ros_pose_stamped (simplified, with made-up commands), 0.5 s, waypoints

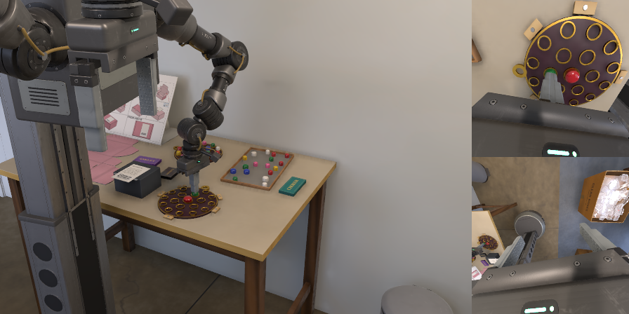R 412 -482 590, 0 0 -100, 0 -100 0, 110. L 156 326 34, 1 1 -100, -36 -93 -1, 0. Base. Camera 687 -928 779, -27 87 -42, 96 30 0
right_pose: {position: {x: 0.4120, y: -0.4818, z: 0.5902}, orientation: {x: -1.000, y: 0.000, z: -0.001, w: 0.001}}
right_gripper: {position: 0.1100}
left_pose: {position: {x: 0.1558, y: 0.3262, z: 0.0345}, orientation: {x: -0.983, y: 0.182, z: -0.004, w: 0.005}}
left_gripper: {position: 0.0000}
base: {forward: 0.0000, left: 0.0000, turn_left: 0.000}

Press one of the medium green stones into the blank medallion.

right_pose: {position: {x: 0.4135, y: -0.4795, z: 0.5916}, orientation: {x: -1.000, y: 0.000, z: 0.000, w: 0.000}}
left_pose: {position: {x: 0.1865, y: 0.3528, z: 0.0511}, orientation: {x: -0.983, y: 0.181, z: -0.001, w: 0.000}}
left_gripper: {position: 0.0310}
base: {forward: 0.0001, left: 0.0000, turn_left: 0.000}
